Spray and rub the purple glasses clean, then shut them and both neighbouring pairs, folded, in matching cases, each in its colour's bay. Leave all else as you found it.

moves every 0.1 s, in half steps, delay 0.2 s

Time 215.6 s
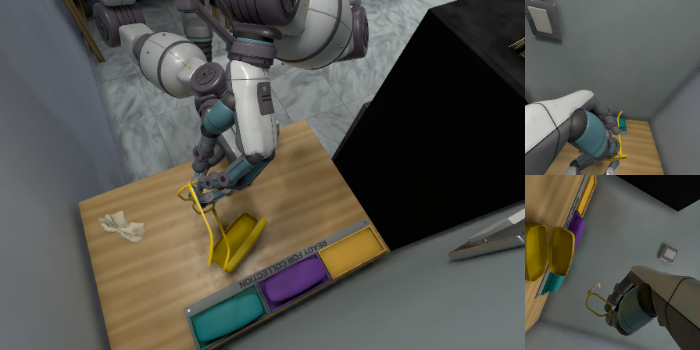C564 R481628301449507415584484448000t521548652i533566654m509566653e408645440 L487596294437573476439471573005t521455654i534430654m509430654e561615402

hold
L503502500
hold
L502502499
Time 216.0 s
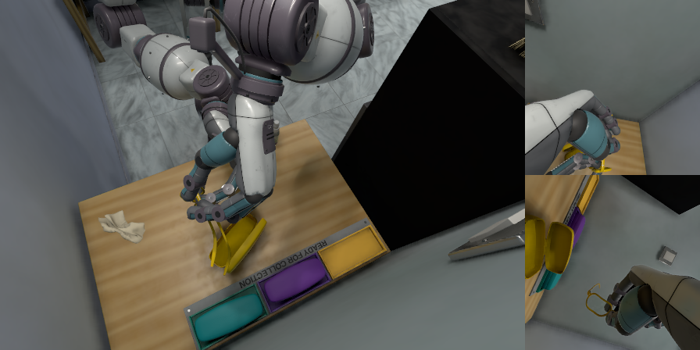C564 R482628301449506414584484448000t521548652i533566654m509566653e408645440 L486596288431568476440465572005t521455654i534430654m509430654e562613401

hold
hold
hold
L501504492504510499500
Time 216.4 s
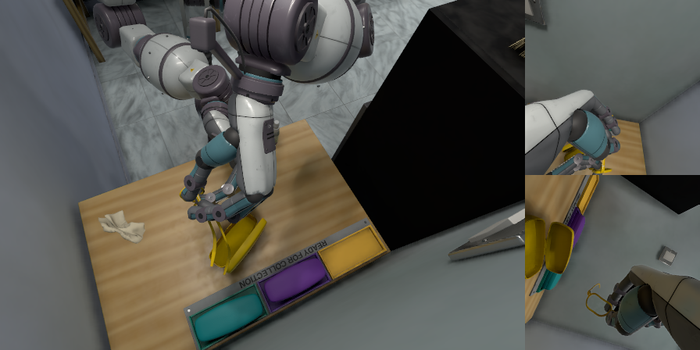C564 R482628301449506414584484448000t521548652i533566654m509566653e408645440 L487596287431568476440465572005t521455654i534430654m509430654e562614401

L501512482508520501500
L504520473510522502500
Rt504518493i498488495 L508532475510516502500
R500500500 L512540483506510501500
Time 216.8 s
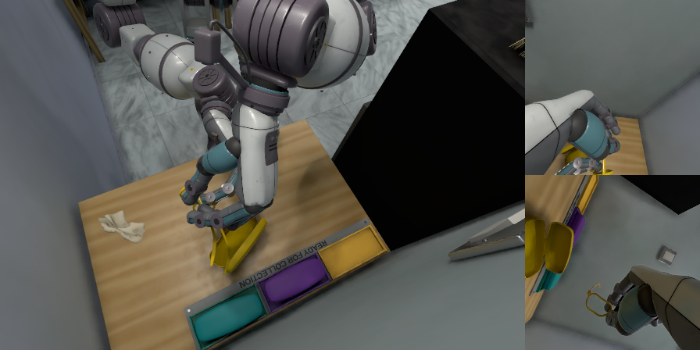C564 R482628301449506414584484448000t521548652i533566654m509566653e408645440 L487600284428569488450460577005t521455654i534430654m509430654e562611399

L511546491
L508552501
L503552510
L500548516
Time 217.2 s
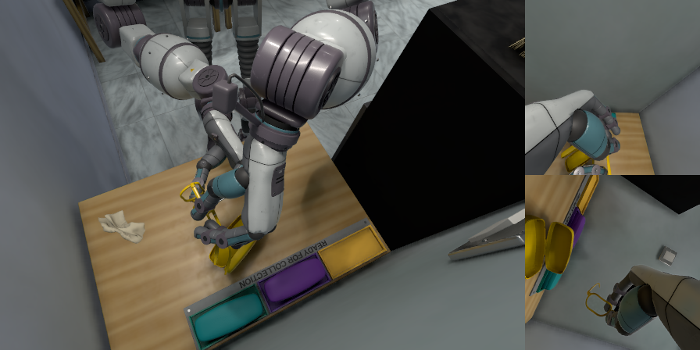C564 R482628301449506414584484448000t522548652i534566654m509566653e408645440 L489608283428569492452459578005t521455654i534430654m509430654e563612400

L497540518
L501530514501500502500
L513522507502502506500
L541524493505506516500e525504516
